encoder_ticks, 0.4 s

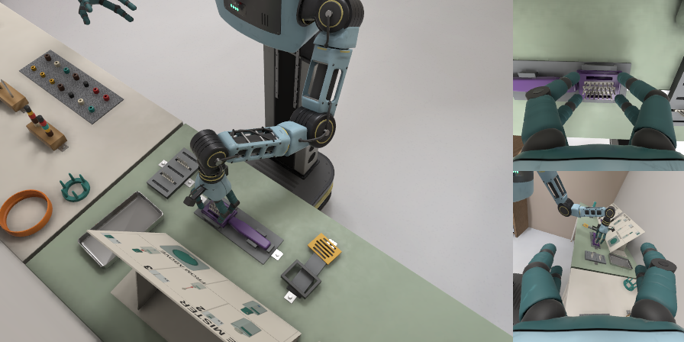R joints 34 117 -60 113 11 77 126, 340 -314 1146, 21 97 -15, 89 -12 43, 112, tips 19 -66 131, 19 66 131, -19 66 131, -19 -66 131. L joints 33 14 -20 90 21 -112 111, 527 204 908, 9 2 -100, 1 -100 -2, 50, tips 19 33 131, 19 -33 131, -19 -33 131, -19 33 131. Torso joints 739. Base. Camera 891 668 1920, -42 -37 -83, -63 78 -3
2433,3382,1362,3331,2176,2919,3483,112,19,-66,131,19,66,131,-19,66,131,-19,-66,131,2419,2209,1823,3077,2291,775,3308,50,19,33,131,19,-33,131,-19,-33,131,-19,33,131,739,0,0,2048

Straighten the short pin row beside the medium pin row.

2434,3383,1362,3332,2176,2919,3483,112,19,-66,131,19,66,131,-19,66,131,-19,-66,131,2403,2217,1826,3122,2284,782,3313,50,19,33,131,19,-33,131,-19,-33,131,-19,33,131,739,0,0,2048
